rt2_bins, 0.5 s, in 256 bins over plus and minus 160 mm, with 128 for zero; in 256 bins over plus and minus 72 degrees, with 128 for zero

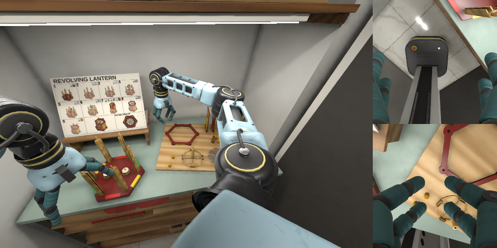R 480 -511 1001, 0 0 -100, -43 -90 0, 22, tips 19 -19 131, 19 19 131, -19 19 131, -19 -19 131. L 404 -80 1084, 0 0 -100, 0 -100 0, 112, tips 19 66 131, 19 -66 131, -19 -66 131, -19 66 131. Base. Head -60 39. Camera 97 -77 1428, 39 -67 -63, -86 -50 0

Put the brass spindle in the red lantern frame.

0 128 128 128 128 128 128 205 128 128 128 128 128 128 128 128 128 128 128 128 128 128 128 128 128 128 0 128 128 128 128 128 128 128 128 128 128 128 128 126 126 123 128 128
